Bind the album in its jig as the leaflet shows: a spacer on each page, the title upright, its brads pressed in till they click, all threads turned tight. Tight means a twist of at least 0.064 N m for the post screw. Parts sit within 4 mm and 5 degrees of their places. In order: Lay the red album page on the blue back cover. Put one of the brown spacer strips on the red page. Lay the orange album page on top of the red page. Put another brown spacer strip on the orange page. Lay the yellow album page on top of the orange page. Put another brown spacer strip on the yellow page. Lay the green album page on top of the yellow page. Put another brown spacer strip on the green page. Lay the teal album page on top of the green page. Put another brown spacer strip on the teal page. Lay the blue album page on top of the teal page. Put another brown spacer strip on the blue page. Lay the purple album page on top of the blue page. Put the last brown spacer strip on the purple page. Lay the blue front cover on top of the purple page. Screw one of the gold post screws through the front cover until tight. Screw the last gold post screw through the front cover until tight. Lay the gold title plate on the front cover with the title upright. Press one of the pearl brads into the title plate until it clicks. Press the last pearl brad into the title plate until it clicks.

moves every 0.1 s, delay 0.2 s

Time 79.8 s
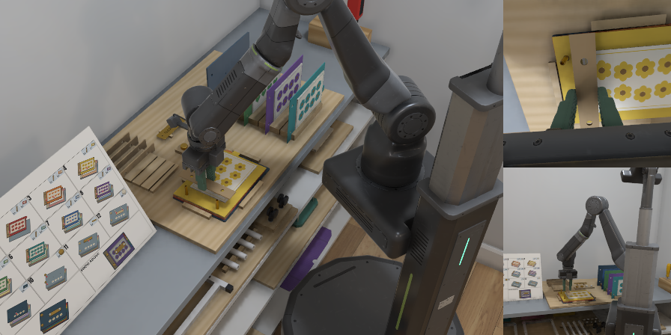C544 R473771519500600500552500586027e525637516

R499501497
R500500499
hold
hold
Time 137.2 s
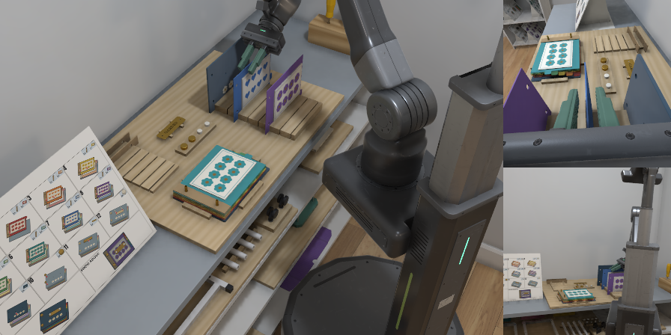C544 R497749606453544424415500553022e546647598

hold
hold
hold
hold
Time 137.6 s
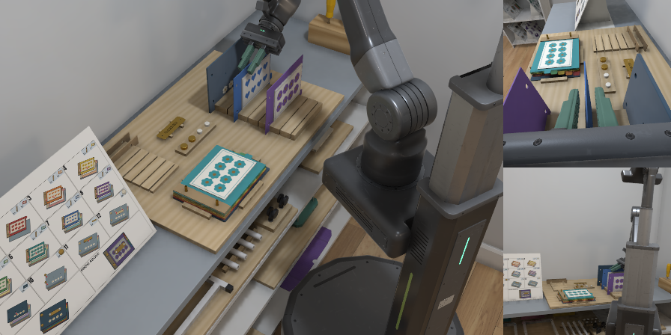C544 R497749606453545424415500553002e546647598

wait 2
R501490498
R500478498
R499463497
R498451495
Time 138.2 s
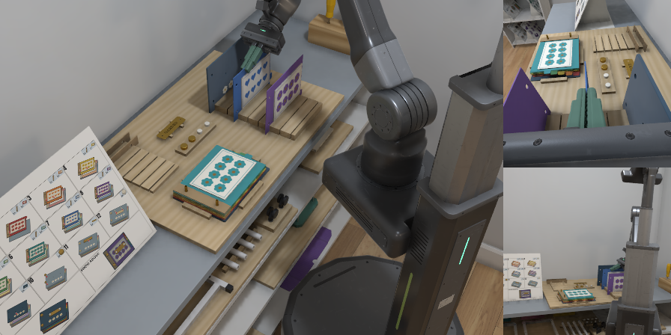C544 R497746606453545424415500553001e547645595

R497443493499500499500
R496442490498500498500
R493449485497500494500
R490459478495501490500
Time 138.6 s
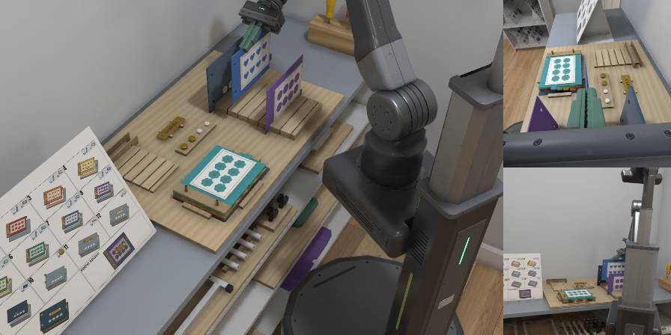C544 R495725604453545424415501553001e554634583

R486471469492502484500
R483481462490502479500
R480491456489502477500
R478499453489503478500
